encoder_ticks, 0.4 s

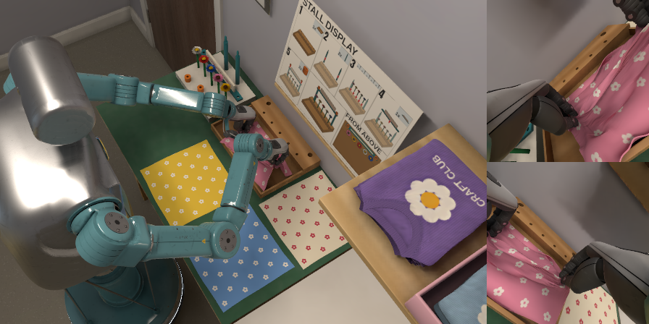R joints 53 15 -52 79 17 -74 46, 604 -99 92, 0 -1 -100, 100 1 0, 0, tips 14 45 122, 21 51 124, 4 54 125. L joints 52 11 -56 67 14 -63 50, 610 83 32, 0 0 -100, -100 -1 0, 0, tips 15 -35 124, 22 -48 125, 4 -45 125. Torso joints 313. Base. Camera 101 -702 1399, 28 43 -86, 85 -52 2
2654,2220,1454,2949,2244,1210,2576,0,14,45,122,21,51,124,4,54,125,2640,2168,1409,2808,2205,1326,2614,0,15,-35,124,22,-48,125,4,-45,125,313,0,0,2048

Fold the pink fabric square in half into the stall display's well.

2654,2220,1454,2953,2243,1205,2578,0,19,72,107,19,33,114,5,42,119,2646,2191,1422,2873,2220,1274,2607,0,20,-70,107,18,-25,112,5,-35,119,314,0,0,2048
